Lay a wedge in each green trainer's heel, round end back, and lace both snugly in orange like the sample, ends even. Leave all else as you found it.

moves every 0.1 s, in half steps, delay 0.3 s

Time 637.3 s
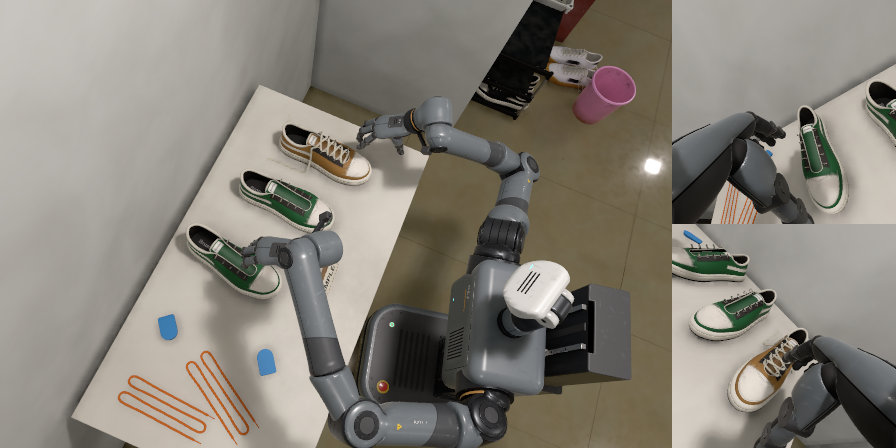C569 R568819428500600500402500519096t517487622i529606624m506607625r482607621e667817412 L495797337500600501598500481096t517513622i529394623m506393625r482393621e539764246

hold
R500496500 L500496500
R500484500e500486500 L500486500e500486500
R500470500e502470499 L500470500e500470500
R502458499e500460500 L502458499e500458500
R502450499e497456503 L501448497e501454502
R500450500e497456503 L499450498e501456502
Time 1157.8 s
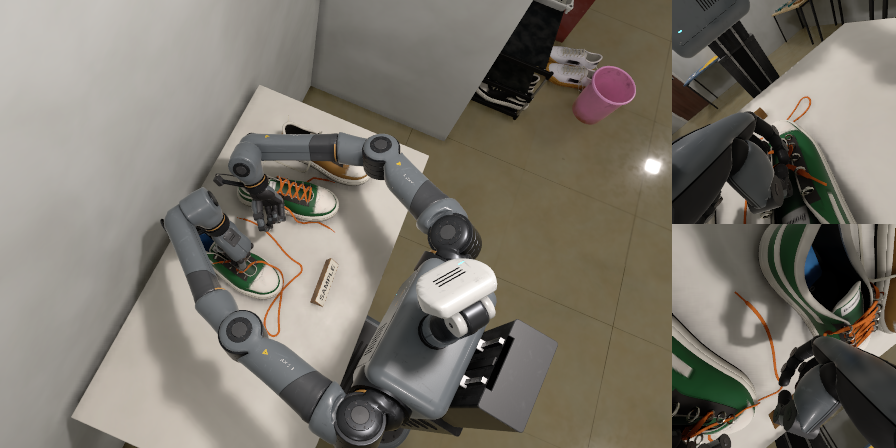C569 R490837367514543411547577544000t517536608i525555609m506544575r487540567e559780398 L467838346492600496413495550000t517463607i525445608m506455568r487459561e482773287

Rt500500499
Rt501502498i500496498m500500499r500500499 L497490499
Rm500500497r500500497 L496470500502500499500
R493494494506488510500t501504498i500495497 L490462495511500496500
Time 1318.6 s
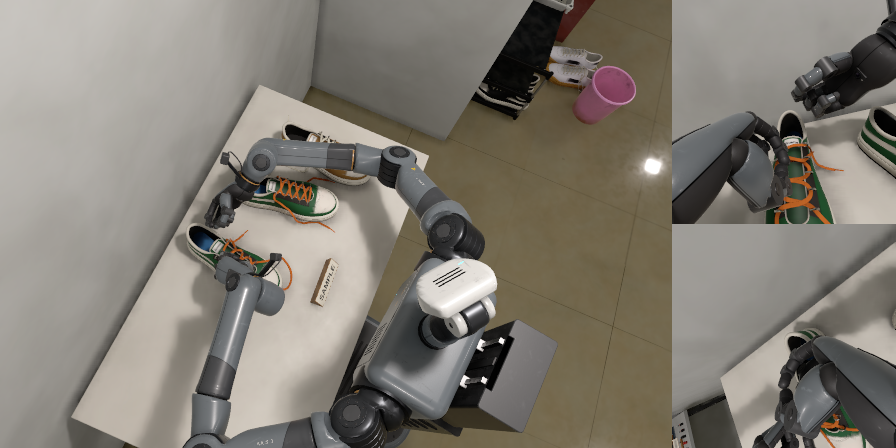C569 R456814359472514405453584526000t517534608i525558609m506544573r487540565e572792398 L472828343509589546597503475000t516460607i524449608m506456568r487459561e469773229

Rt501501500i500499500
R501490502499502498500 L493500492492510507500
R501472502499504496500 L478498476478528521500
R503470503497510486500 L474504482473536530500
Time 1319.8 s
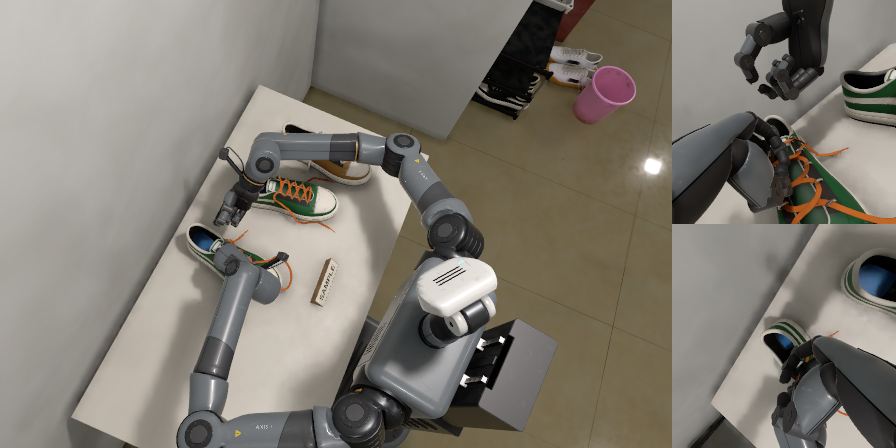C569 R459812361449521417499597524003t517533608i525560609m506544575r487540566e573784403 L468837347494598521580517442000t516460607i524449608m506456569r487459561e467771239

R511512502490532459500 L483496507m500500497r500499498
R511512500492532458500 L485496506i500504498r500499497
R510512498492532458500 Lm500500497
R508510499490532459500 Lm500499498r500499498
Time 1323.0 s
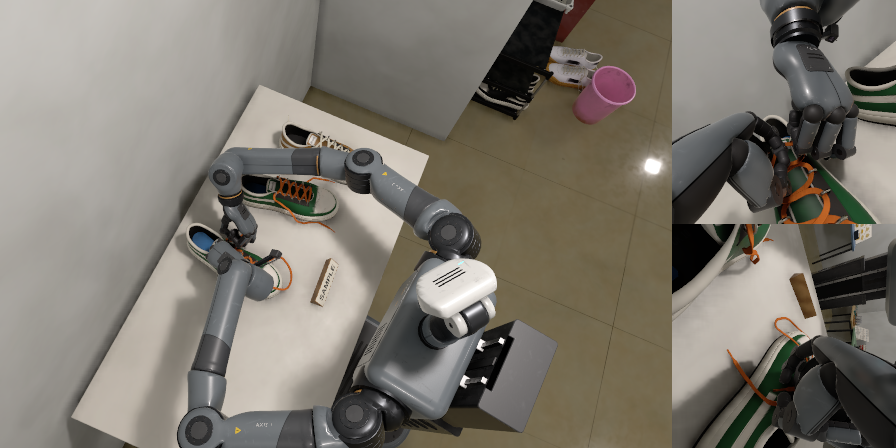C569 R465841361456581460584521449003t517533608i525560609m506544575r487540566e549783389 L464838349495597522580517443000t516459607i524450608m506455564r486457556e467771240

hold
Rt500504500i500495500
hold
Rt500504500i500495500
Rt500503500i500495500
Rt500503500i500495500
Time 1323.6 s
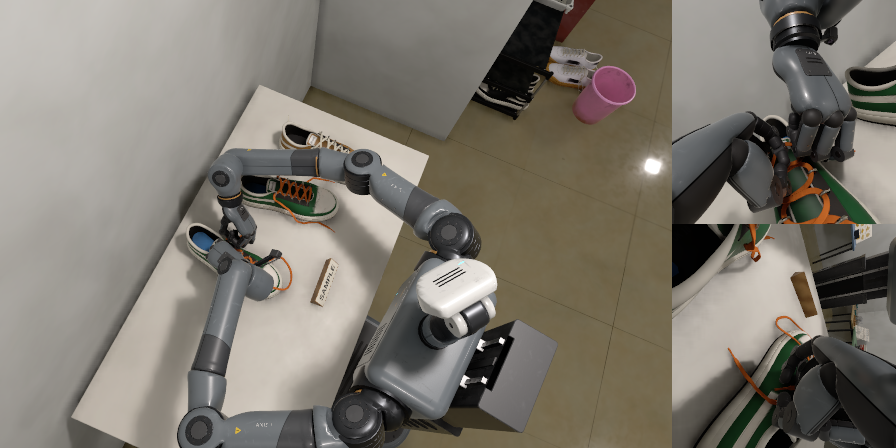C569 R465842361456581460584521449000t517534608i525558609m506544575r487540566e548783389 L464838349495597522580517443000t516459607i524450608m506455564r486457556e467771240

Rt500503500i500495500
Rt500504500i500495499 L501490497
Rt500505499i500495498 L503474492502498499500
R501494502501496504500t500505499 L506466489504492494500
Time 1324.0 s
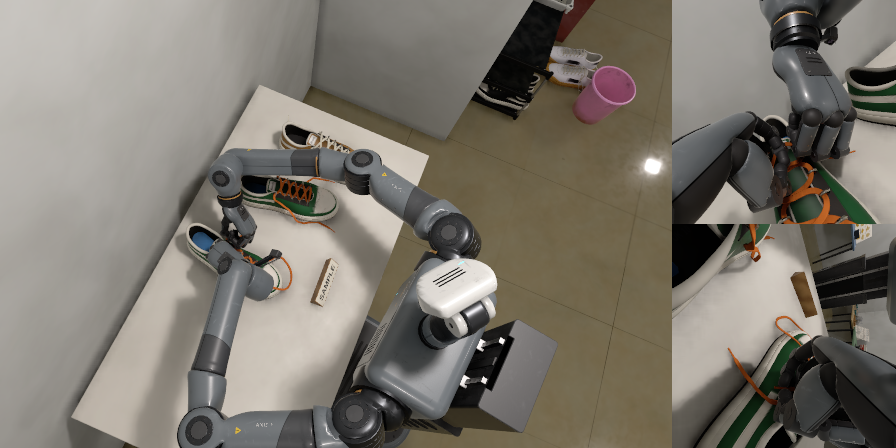C569 R465842361456581460584521449000t518538608i524552609m506544575r487540566e548783389 L464838349495597522580517443000t516459607i524450608m506455564r486457556e467771240

R503488507502490512500t500502498i500497498 L512468487510484487500
R503484514504482522500t501504497i500495497m500500497r500500498 L518476485517478483500
R501486519507474534500t501505496i500494496r500500497 L522484481521474477500
R496488517507470540500t501506497m500500497 L522486481524470474500
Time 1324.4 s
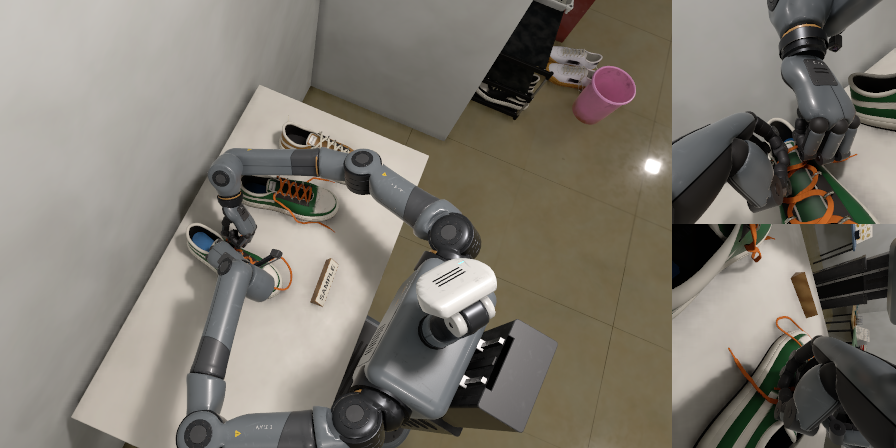C569 R465841361455580460584523451000t517539609i524551610m506544575r487540566e549782390 L465833347497597524583516447000t516459607i524450608m506455564r486457556e467769237

R495488515508468542500m500500497r500500497 L522488481524468474500
R492482514508466544500m500500497r500500497 L518490485518476480500
R492478512508466544500m500500497
R491478510508466544500m500500497r500500497 L502500499501498497500t502499500i500501500m500500501r500501501
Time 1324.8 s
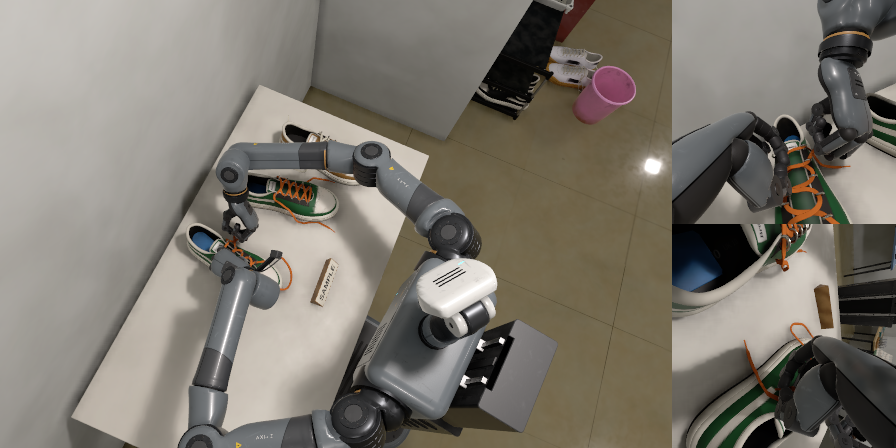C569 R464838365444569454583547470000t517540607i524549608m506544572r487540564e556781396 L470829344507591540594507467000t516459607i524450608m506455564r486457556e469772230

R490476508508466544500m500500497 L501502502500500500500t501499500m500501502r500501502
R491474504508468544500m500500497r500501497 Lt501500500i500500499m500501503r500501503
R491472499507468545500m500500497 Lt501499499m500501503r500501503
R490472497508466542500m500500497r500501498 Li500501499m500500503
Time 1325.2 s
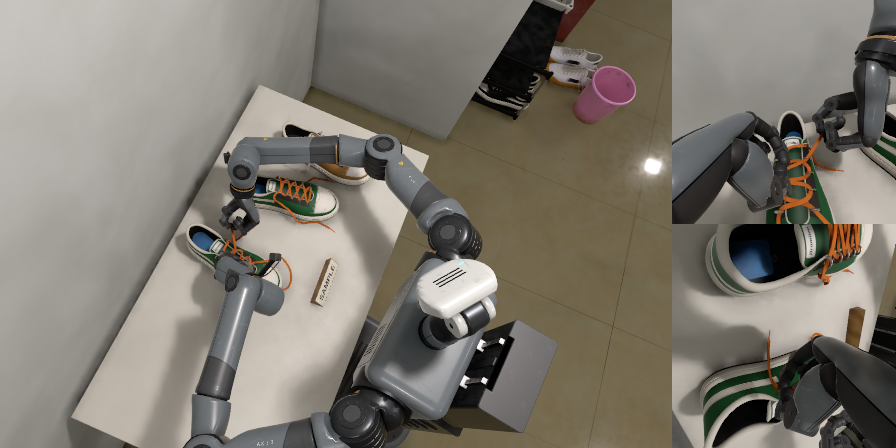C569 R462832367438553443568573494000t517540607i524549608m506544568r487540560e563781400 L471828343510588546597503475000t516460607i524450608m506455564r486457557e469773229

R490474497508466542500m500501498r500501499 Lr500501502
R491474493508466544500r500501499
R492474490508466544500m500501499r500501499 Lr500500501
R492474490508466544500r500501499
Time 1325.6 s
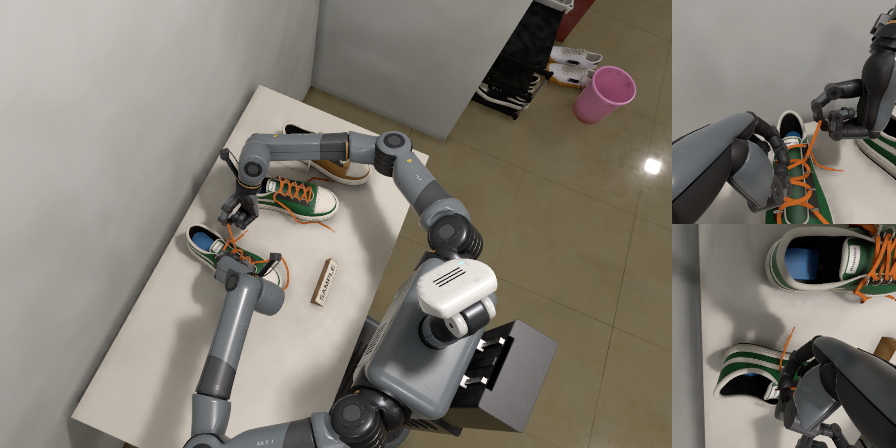C569 R460825366440535428535592515000t517540607i524549608m506544564r487541557e568782402 L471828343509588546597503475000t516460607i524449608m506456568r487459560e469773229

R489476489507466545500
R490478487507466545500
R490480487508468544500
R490480485508466544500
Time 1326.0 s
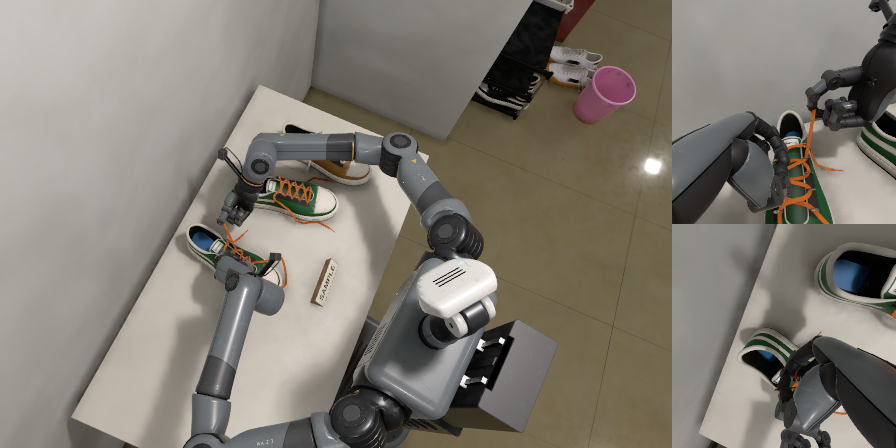C569 R459820364449524417503597526000t517540607i524549608m506545563r486542556e572785402 L471828343509588546597503475000t516460607i524449608m506456568r487459561e469773229

R490480485508466544500
R492484490507474534500
R496492495502488516500
hold
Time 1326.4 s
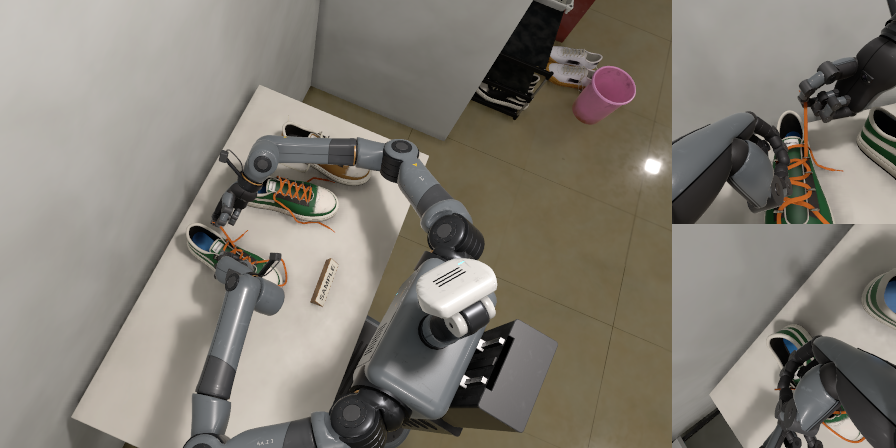C569 R457814360468515406460588527000t517540607i524549608m506545563r486543556e572791399 L471828343509588546597503475000t516460607i524449608m506456568r487459561e469773229

hold
hold
L494496502512484487500t501500500i500500499m500500501
L489492504524468474500t500503500i500495500m500500503r500501502
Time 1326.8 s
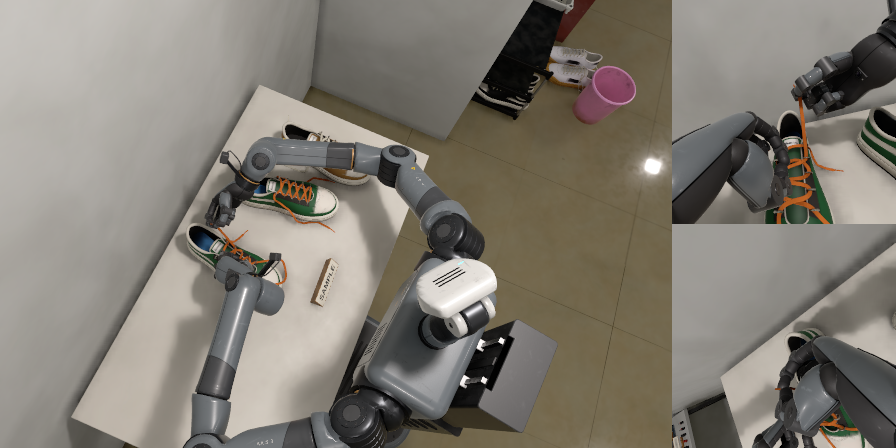C569 R456813359472513405453584526000t517540607i524549608m506545563r486543556e571792399 L471828343509588546597503475000t516460607i524449608m506456568r487459561e469773229

L487492505529462469500t500507501i501491501m500500505r500501505
L488492507529462469500t500508501i501490501m500500505r500501505
L488492507529464469500m500500504
L488492507529464469500i500497500
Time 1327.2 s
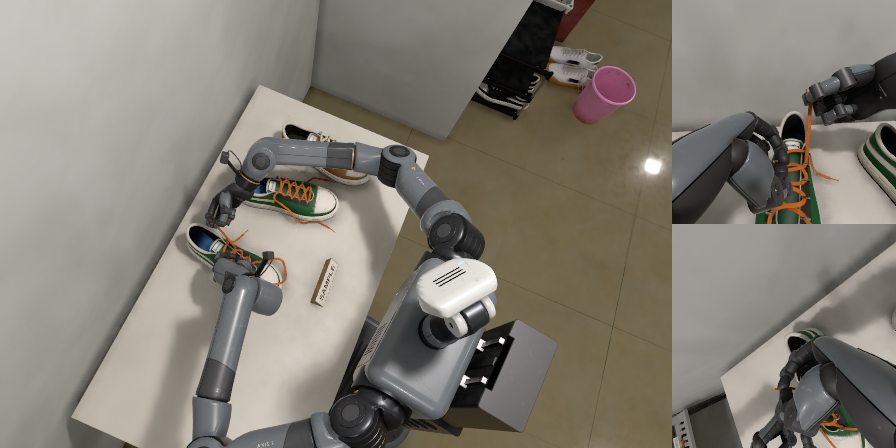C569 R456813359472513405453584526000t517540607i524549608m506545563r486543556e572792399 L470826344512579560599490493000t517463607i525445608m506456571r487460563e471777227

L490492506529462469500
L490492508529462469500t501499500i500501500
L490492508529464469500t501499500
L490492508529464469500
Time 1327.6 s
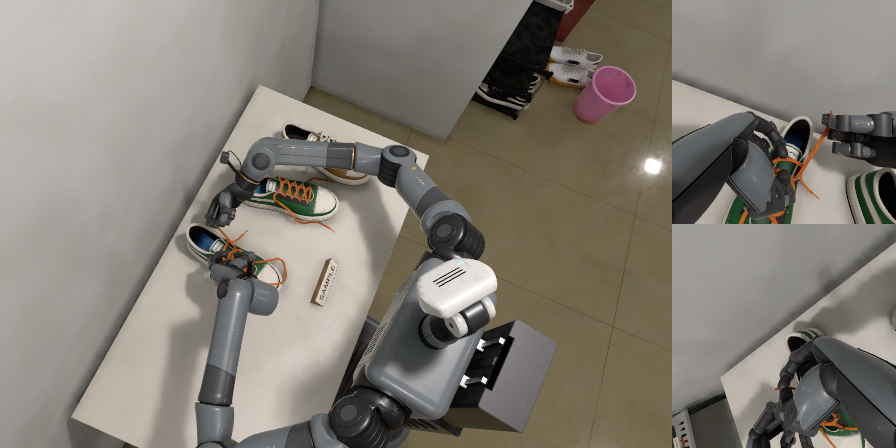C569 R456813359472513405453584526000t517540607i524549608m506545563r486543556e572792399 L467824346510561578593466515005t517469608i525439609m506456575r487460566e473783226

L490492508529462469500
L490492508527462470500e521544509
L491492510527464470500
L493494509527466470500
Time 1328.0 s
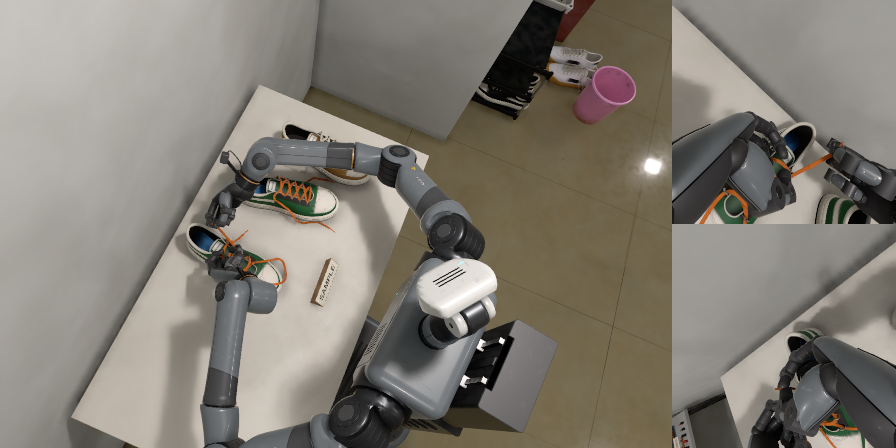C569 R456813359472514405453584526000t517540607i524549608m506545563r486543556e572792399 L464821349496540592573438530003t517468608i525439609m506456575r487460566e476791226

L496496506517478483500
L499498503
L500498500502500499500
hold
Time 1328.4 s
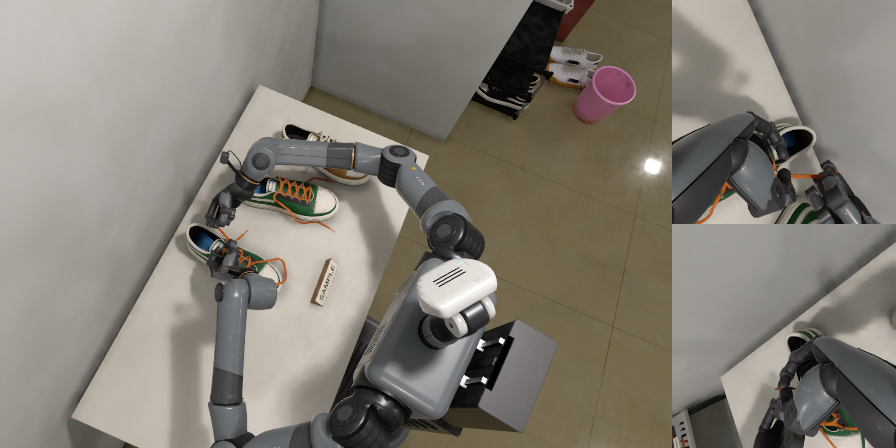C569 R456813359472513405453584526000t517540607i524549608m506545563r486543556e572792399 L462820351483527595555423532003t517468608i525439609m506456575r487460566e480799228

L500500500500500500500
L501500502
L499504515
L498508529
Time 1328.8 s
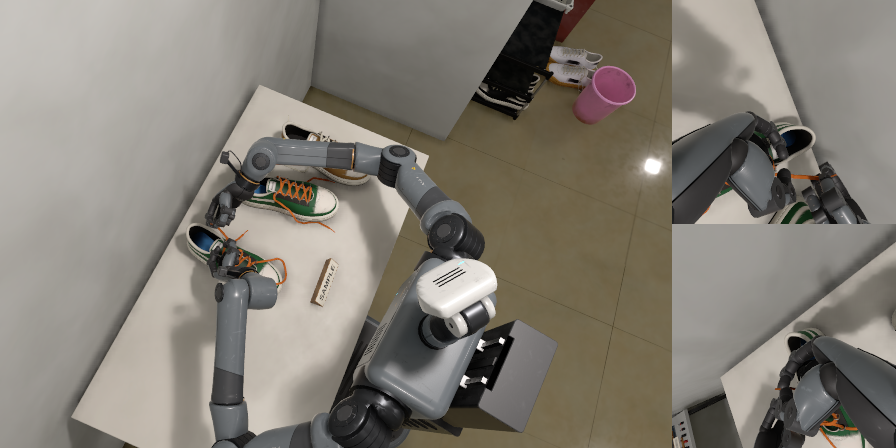C569 R456813359472514405453584526000t517540607i524549608m506545563r486543556e572792399 L462819351483527595554422531003t517468608i525439609m506456575r487460566e480799228

L496508534
L495508532
L498508529
L499506524
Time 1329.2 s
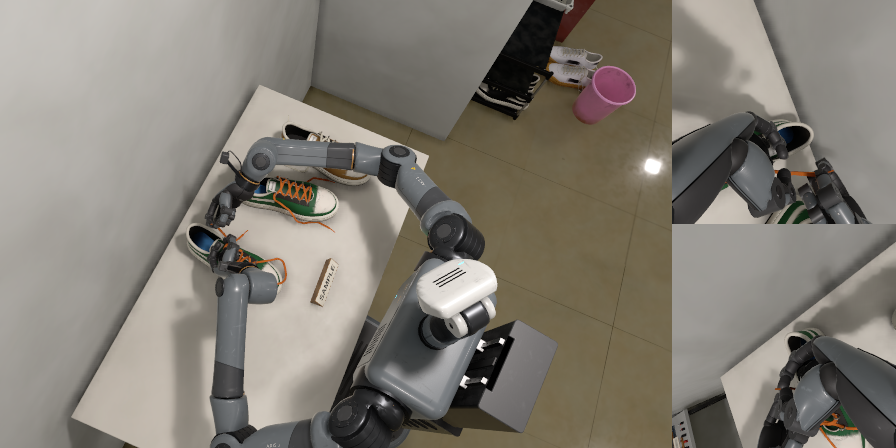C569 R456813359472514405453584526000t517540607i524549608m506545563r486543556e572792399 L462821356483527595554422532003t517468608i525439609m506456575r487460566e480800233

L499502513
hold
hold
hold
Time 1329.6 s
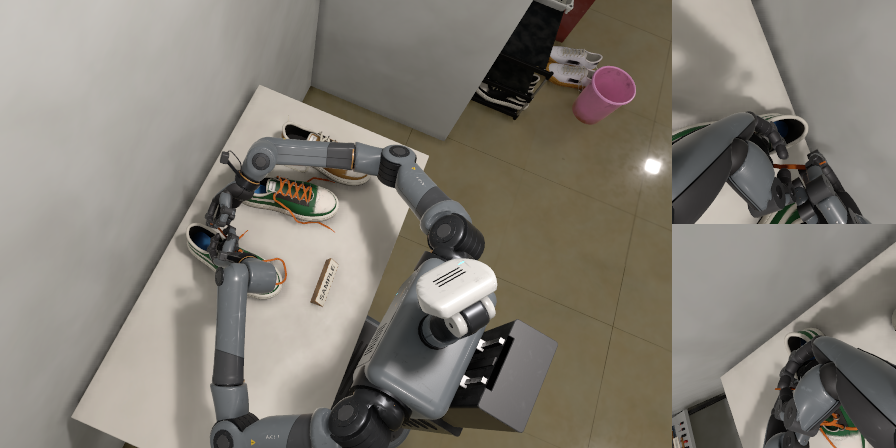C569 R456813360472513405453584526000t517540607i524549608m506545563r486543556e572792399 L461822361483527595555422532003t517468608i525439609m506456575r487460566e480800238

hold
Lt500496500i500505500
hold
Lt500496500i500505500
Lt500496500i500505500
Li500505500
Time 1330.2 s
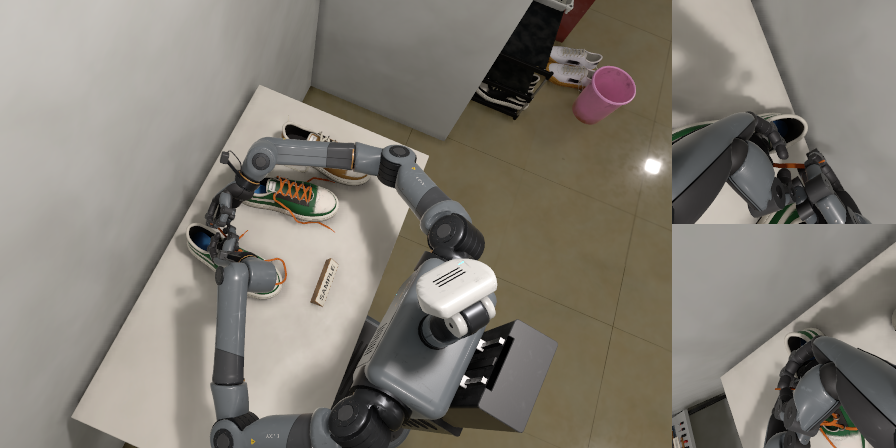C569 R456813359472513405453584526000t517540607i524549608m506545563r486543556e572792399 L461822361483527595554422532001t517466608i525442609m506456575r487460566e480800238

Lt500496500i500504500
L500502500t500496500i500505499
L502504499t500495499i500505498
L502504499t500494499i500505498
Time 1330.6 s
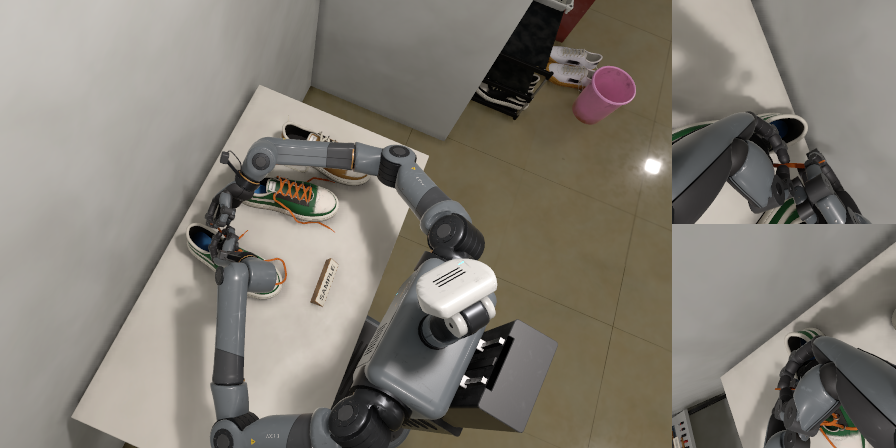C569 R456813359472513405453584526000t517540607i524549608m506545563r486543556e572792399 L461822361483527595554422532000t517462608i524447609m506456575r487460566e480800238

Lt500497498i500502498
Lt501495497i500505497m500500498r500500498
Lt501494496i500506496m500500497r500500497
hold
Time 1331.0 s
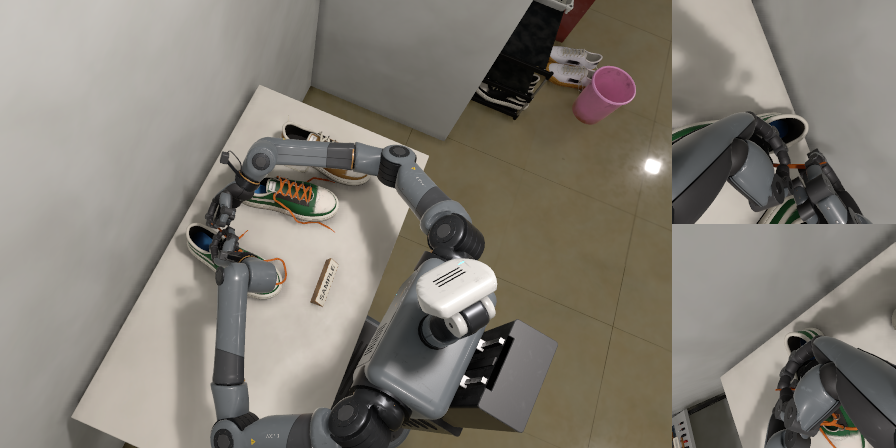C569 R456814359472513405453584526000t517540607i524549608m506545563r486543556e572792399 L461823360483527595555422532000t517461608i524449609m506456573r487460564e480801238

Lm500500497r500500497
Lm500500497r500500497
Lm500500497
Lm500500497r500500497
Lm500500497
Lm500500497r500499497
Lm500500497
Lm500500497r500499498
Lr500499499
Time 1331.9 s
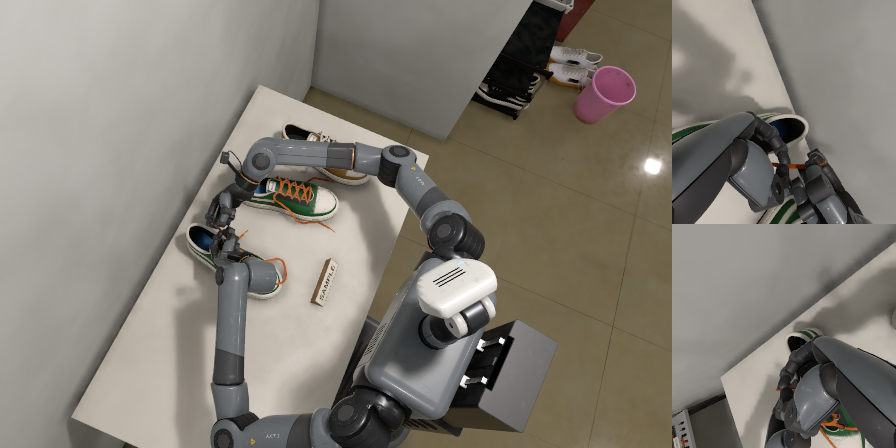C569 R456814359472513405453584526000t517540607i524550609m506545563r486543556e572792399 L461823361483527595555422532000t517461608i524449609m506456566r487459558e480801238

Lm500499498r500499499
Lr500499499
Lr500499499
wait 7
Rt501504498i499496497
Rt501500499i500501499m500499504r500499503
Rt501495500i501507500m500498507r500500506
Rt501492501i501510501m500500507r500498509
Rt501492501i501510501m500499508r500498507
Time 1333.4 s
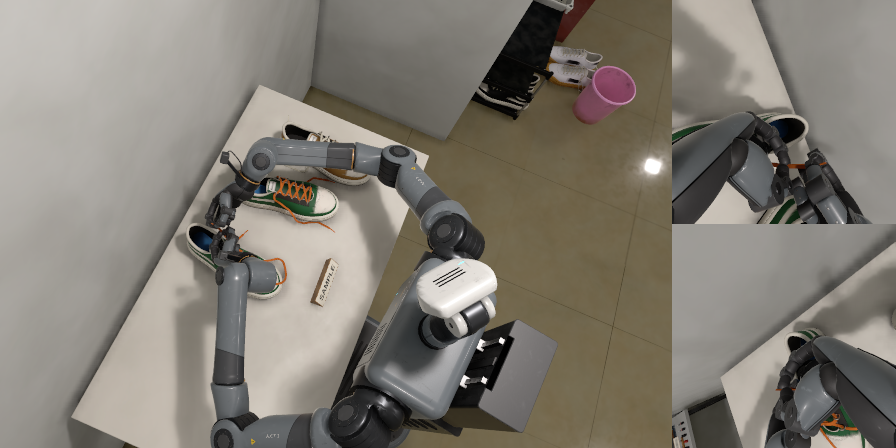C569 R456813359472513405453584526000t516540607i524550608m506545564r486542557e572792399 L461823361483527595554422532000t517461608i524449609m506455563r486457556e480801238

Rm500500506r500499504
Rt500498500i500502500r500500502
hold
R504500505i500499500
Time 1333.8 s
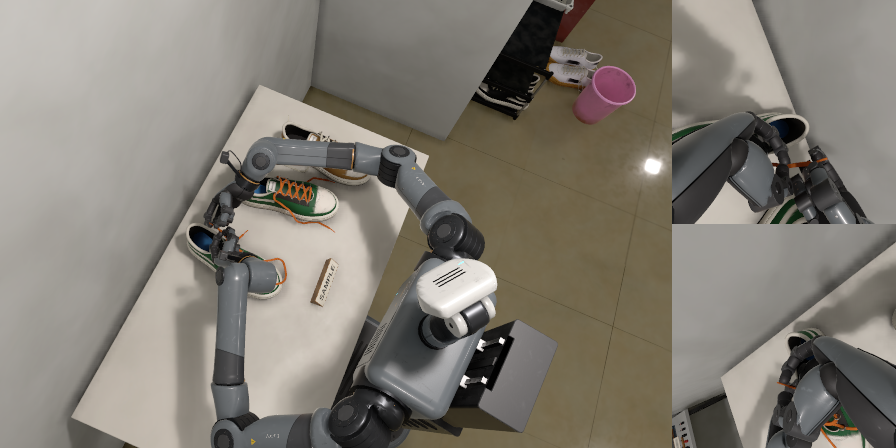C569 R456813359472513405453584526004t517532608i525561609m506543574r487540566e572792399 L461823360483527595554422532000t517461608i524449609m506455563r486457556e480801238

R512500519500500496500
R523502532502498489500 L504500499495496498500
R538510532505498474500 L513502490482480488500
R551520525508498458500 L520502486471466479500e492490557
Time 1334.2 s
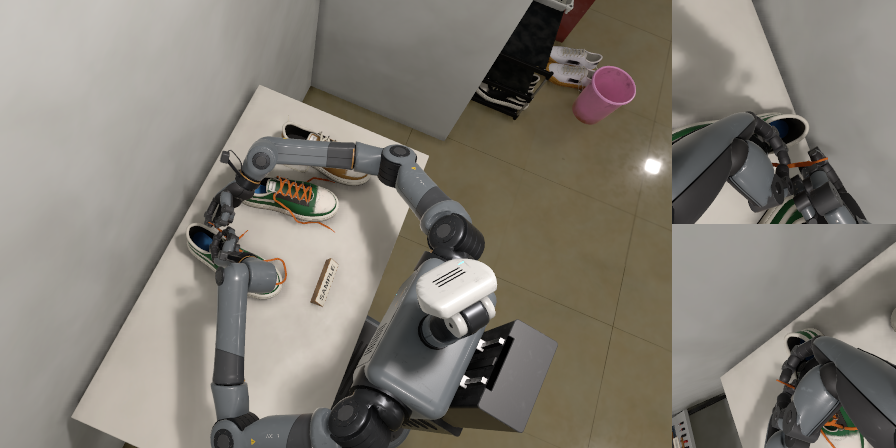C569 R457813361472514405454585526004t517532608i525561609m506544575r487541566e572791399 L461823360483527595554422532000t517461608i524449609m506455563r486457556e480801238

R559528520510496449500 L524502484467462476500e478464571
R562532517511496444500 L524504484465460475500e469440574
R558536505511496440500 L521504481465460475500e471432575
R550540496511494440500 L519504482465460475500e481434572
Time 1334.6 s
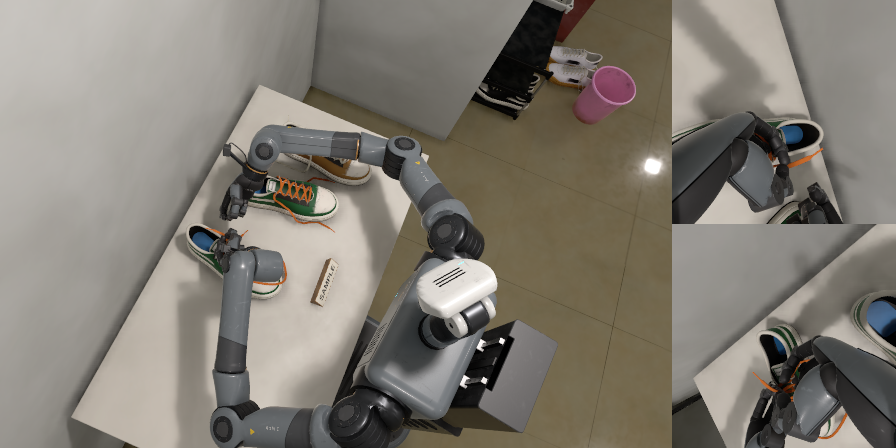C569 R470819367480527406483594530004t517532608i525561609m506544575r487541566e574785403 L465825357468549581532425558000t517461608i524449609m506455563r486457556e478797248

R538544483511494440500 L519508482464460473500e489436571
R531546475513496439500 L517512483464460473500e496440568
R530548471513496439500 L515516483465460475500e504448565
R524542474510496449500 L516516485465460475500e511456562
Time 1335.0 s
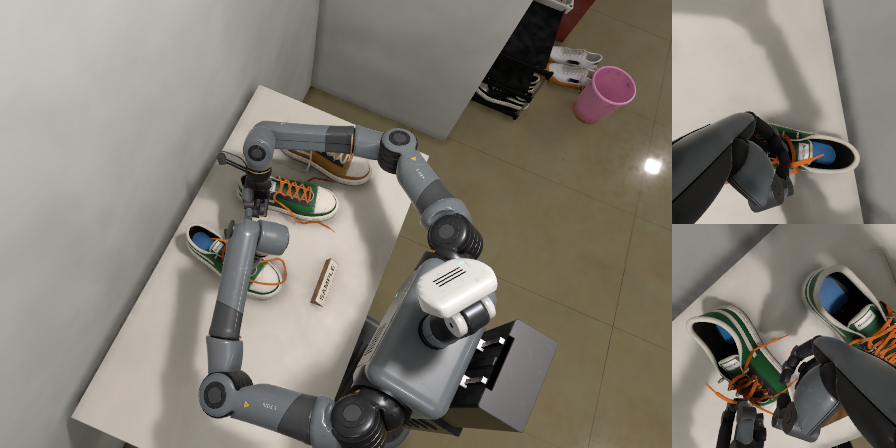C569 R480828366498539408523590537004t517532608i525561609m506544575r487541566e567780402 L469827352459574554498441580000t517461608i524449609m506455563r486457556e474783263

R513524484506496472500 L516518485466462474500e515464556
L512516487471466479500e517470549
L507508491482480488500e511484528
R502500499500500500500
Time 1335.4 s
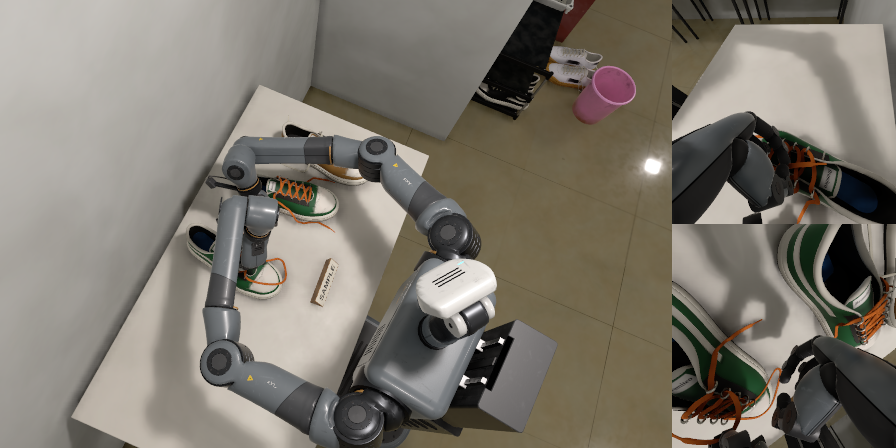C569 R485835361512542410548577543004t517532608i525561609m506544575r487541566e555780396 L472831348462589524468463587000t517461608i524449609m506455563r486457556e476774276

hold
hold
hold
hold
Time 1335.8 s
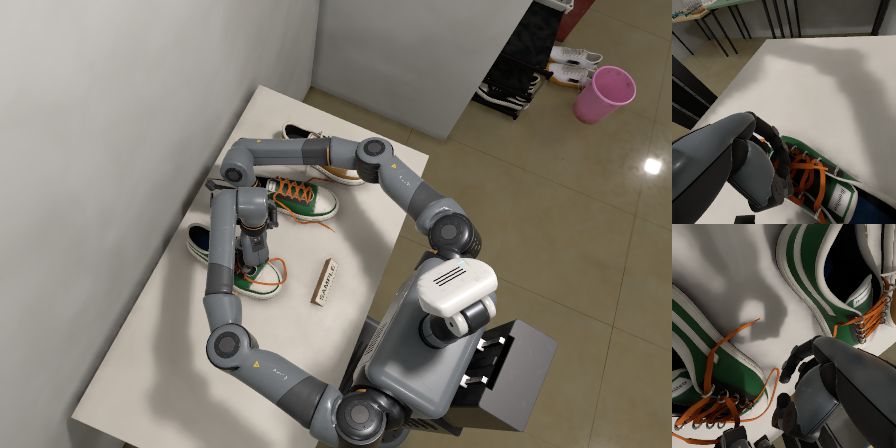C569 R485835361512542410548577543004t517532608i525561609m506544575r487541566e555780396 L473832346466593514458472586000t517461608i524449609m506455563r486457556e477772280

L499512503501500514500e501492508
L497524503501500525500e503482514
L498516501501500519500
L500504500
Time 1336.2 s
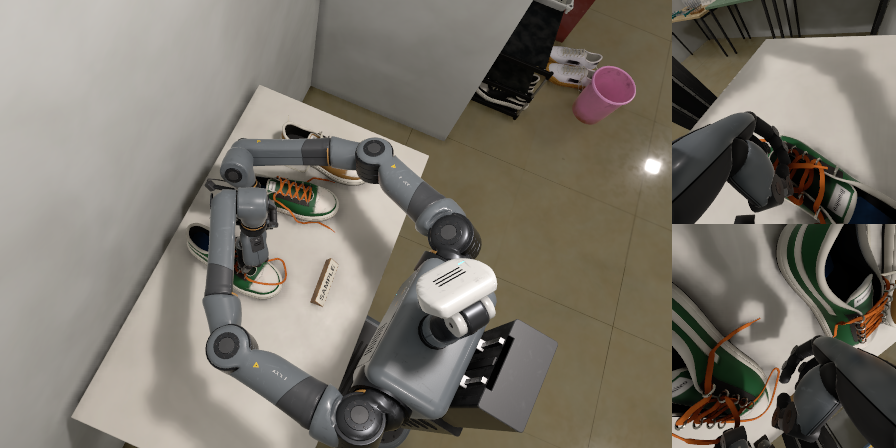C569 R485835361513542410548577543004t517532608i525561609m506544575r487541566e555780396 L472833347462591514459470586000t517461608i524449609m506455563r486457556e477771280

hold
hold
hold
hold
